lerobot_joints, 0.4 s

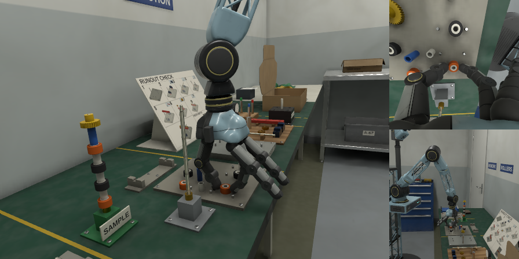R joints 15 42 29 127 -49 26 -141, 541 87 793, -4 -1 -100, -96 -27 4, 22, tips 0 -25 176, 30 125 157, 0 21 178, -30 125 157. Torso joints 492. Camera 184 495 1079, 72 -64 -27, -68 -73 -7
{"j1.pos": 14.7, "j2.pos": 41.6, "j3.pos": 29.1, "j4.pos": 127.3, "j5.pos": -48.9, "j6.pos": 25.8, "j7.pos": -141.0, "grip.pos": 15, "thumb_x.pos": 0.0, "thumb_y.pos": -25.1, "thumb_z.pos": 175.7, "index_x.pos": 30.3, "index_y.pos": 124.8, "index_z.pos": 156.8, "middle_x.pos": 0.0, "middle_y.pos": 20.6, "middle_z.pos": 178.2, "ring_x.pos": -30.3, "ring_y.pos": 124.7, "ring_z.pos": 156.8, "t1.pos": 491.7}

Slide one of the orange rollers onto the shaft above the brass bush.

{"j1.pos": 17.2, "j2.pos": 39.5, "j3.pos": 32.4, "j4.pos": 127.4, "j5.pos": -46.2, "j6.pos": 28.6, "j7.pos": -143.4, "grip.pos": 4, "thumb_x.pos": 0.0, "thumb_y.pos": -17.0, "thumb_z.pos": 173.5, "index_x.pos": 30.3, "index_y.pos": 114.3, "index_z.pos": 165.2, "middle_x.pos": 0.0, "middle_y.pos": 9.3, "middle_z.pos": 173.8, "ring_x.pos": -30.3, "ring_y.pos": 114.2, "ring_z.pos": 165.2, "t1.pos": 491.7}
